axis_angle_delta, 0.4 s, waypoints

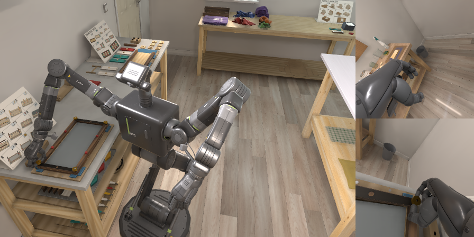R 388 -453 40, 2 2 -100, 100 2 2, 10, tips 17 29 106, 18 64 107, 6 45 63, -10 38 58, -22 41 51. L 331 394 271, 0 0 -100, -95 30 0, 46, tips 15 -16 124, 24 -77 125, 6 -77 125, -10 -40 66, -22 -39 60. Base. Camera 832 674 1119, -68 -40 -62, -52 85 1

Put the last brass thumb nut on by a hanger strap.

right position: 0.1 0.0 0.0; rotation: 0.01 0.02 -1.00 48.7; gripper: 0.7; thumb: 0.1 0.2 -0.1; index: 0.0 -0.3 -0.1; middle: 0.0 0.0 0.0; ring: 0.0 0.0 0.0; little: 0.0 0.0 0.1
left position: 0.0 -0.1 0.0; rotation: 0.96 0.27 0.02 0.1; gripper: 4.6; thumb: 0.0 0.0 0.0; index: 0.0 0.1 0.0; middle: 0.0 0.0 0.0; ring: 0.0 0.0 0.0; little: 0.0 0.0 -0.1
base: 0.0 0.0 0.0
